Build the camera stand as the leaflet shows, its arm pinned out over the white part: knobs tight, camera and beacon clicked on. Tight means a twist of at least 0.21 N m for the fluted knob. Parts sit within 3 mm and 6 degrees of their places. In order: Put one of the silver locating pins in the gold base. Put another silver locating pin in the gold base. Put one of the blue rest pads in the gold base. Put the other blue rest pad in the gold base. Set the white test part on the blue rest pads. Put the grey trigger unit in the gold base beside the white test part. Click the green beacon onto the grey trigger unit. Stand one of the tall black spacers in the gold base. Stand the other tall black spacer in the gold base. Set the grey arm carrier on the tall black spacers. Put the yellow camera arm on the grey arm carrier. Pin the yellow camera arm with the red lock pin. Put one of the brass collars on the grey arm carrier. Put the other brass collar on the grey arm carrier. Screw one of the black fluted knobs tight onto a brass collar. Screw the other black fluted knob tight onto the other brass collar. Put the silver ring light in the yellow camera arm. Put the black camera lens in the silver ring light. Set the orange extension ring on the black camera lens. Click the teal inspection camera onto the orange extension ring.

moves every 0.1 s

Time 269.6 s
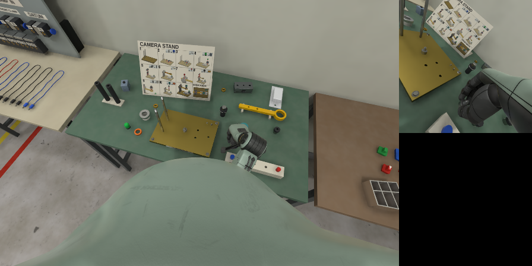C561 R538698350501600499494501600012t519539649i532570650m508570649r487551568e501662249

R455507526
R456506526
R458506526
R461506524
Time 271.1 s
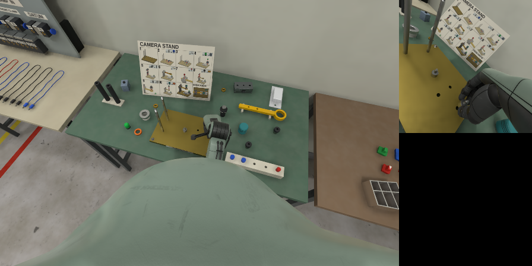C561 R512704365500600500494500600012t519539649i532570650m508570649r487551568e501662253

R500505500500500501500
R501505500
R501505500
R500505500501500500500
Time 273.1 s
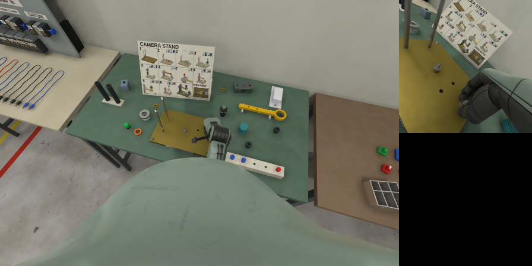C561 R512710365499600501494499600014t520538649i531571651m508571649r487551568e500662252

hold
Rt500499500i500501500m500501500
Ri500501500m500501500
Rt500497500i500503500m500503500
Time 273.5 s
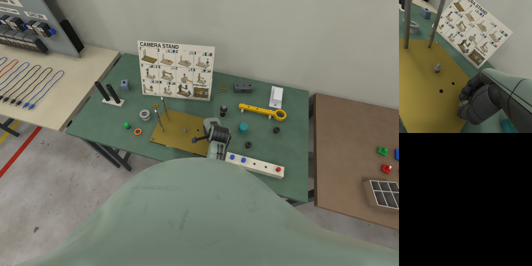C561 R512710365499600501494499600017t519536649i531573651m508573650r487551568e500662252

Rt500494500i500509499m500508500r500499504
Rt500492500i499511499m500511500r500499506
Rt500495499i499508499m500507500r500499506
Rt500498500i500503500r500499506
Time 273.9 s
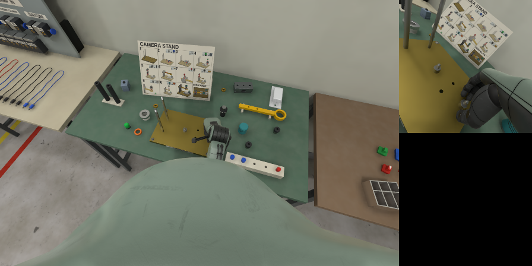C561 R512710365499600501494499600035t519529648i531583650m508583650r487550574e501662252

R501498500r500499505
R501489500t500497500i500503500m500503500r500499504
R501480498t500495500i500506500m500506500r500499503
R508475491i500505500
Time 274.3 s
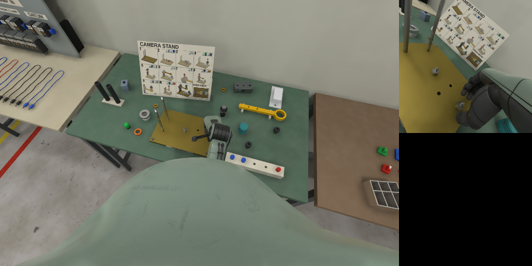C561 R513704364499600501494499600043t519526649i531587650m508587650r487548579e501662252

R516475482
R525481472
R532489464499499500500
R534493462
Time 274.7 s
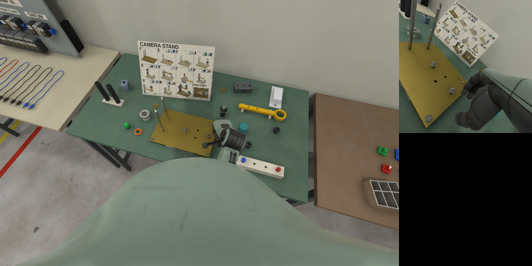C561 R524696352499600502494498600045t519524649i531589650m508589650r487548580e499663246

R534492462
R533491464
R530491466498500499500
R522497475
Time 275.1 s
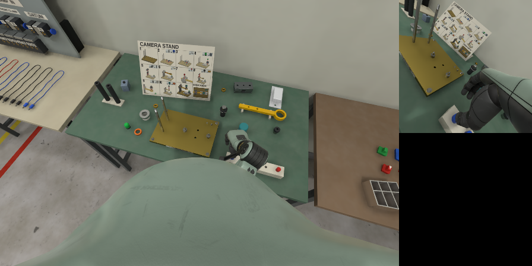C561 R538692337499600501493499600046t519524649i531589650m508589650r487548580e496662242

R514503484
R507504492
hold
hold
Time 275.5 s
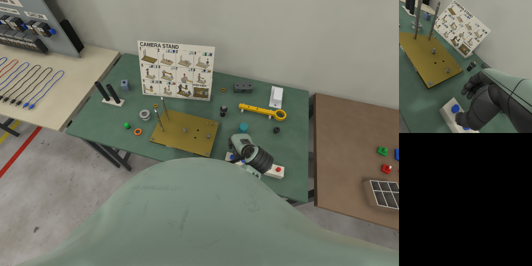C561 R541694334500600500493500600046t519524649i531589650m508589650r487548580e495662241

hold
hold
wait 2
R499506500t500505500i500496500m500497500
R499513500500501500500t500507500i500495500m500495500
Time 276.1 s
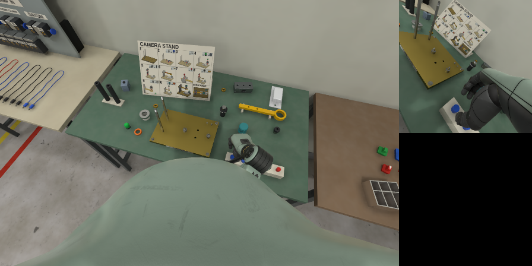C561 R540695334500600500493500600044t519525649i531588650m508588650r487548580e495662241

R499520500i500495500m500495500
R500522500t500505500i500495500m500495500
R500518499t500504500i500495500m500495500
R500513499t500504500i500495500m500495500
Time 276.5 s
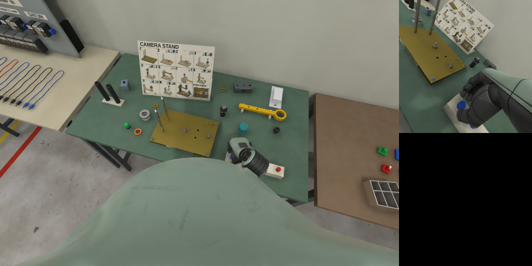C561 R540703334500600500494500600029t519532649i531581650m508581650r487548580e493662239

Rt500504500i500495500m500495500
R500502500t500504500i500495500m500495500
Rt500504500i500495500m500495500
Rt500505500i500495500m500495500
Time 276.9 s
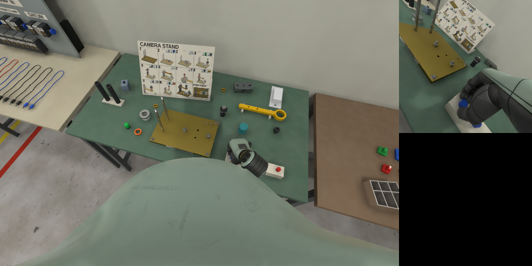C561 R540705334500600500494500600019t519536649i531574650m508575650r487548580e493662239

Rt500505500i500494500m500495500
Rt500501500i500494500m500495500
Rt500505498i499498499m500499499
Rt501511497i499497498m500497498r500500498
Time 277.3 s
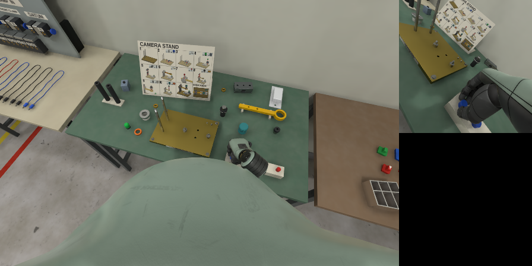C561 R540705334500600500494500600015t519537649i531570651m508571650r487548580e493662239

Rt502517495i499496498m499495497r500500496
Ri499494498m499494497
Ri498493498m499493497r500500496
Rt501514496r500500497
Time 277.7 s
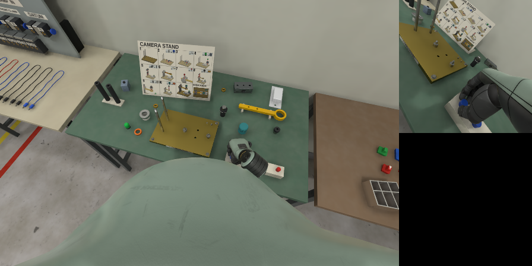C561 R540705334500600500494500600013t520540649i531571650m508572650r487548575e493662239

Rr500500497
Rr500501497
R500498500
R499490501r500501497
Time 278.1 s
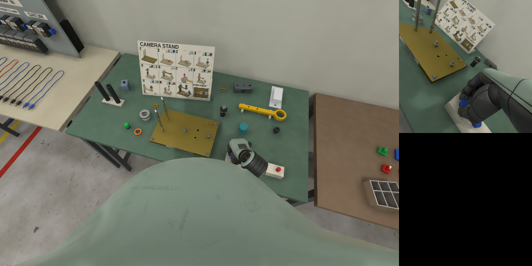C561 R540705334500600500494500600013t519540649i530571650m508572650r487549571e493662239

R497482503500502500500
R487482511500507500500r500501497
R477486518500513500500
R472490522500515500500
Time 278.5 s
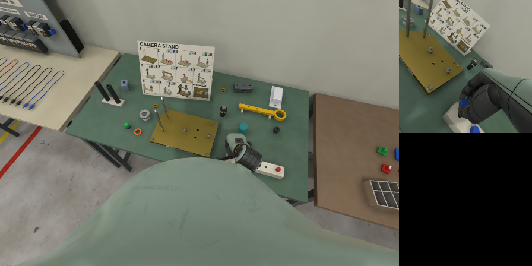C561 R535698338500600500505500600013t519540649i530571650m508572650r487550568e493662238

R471492523500515500500r500501499
R471494524500515500500
R471495525501515500500
R470496526501515500500
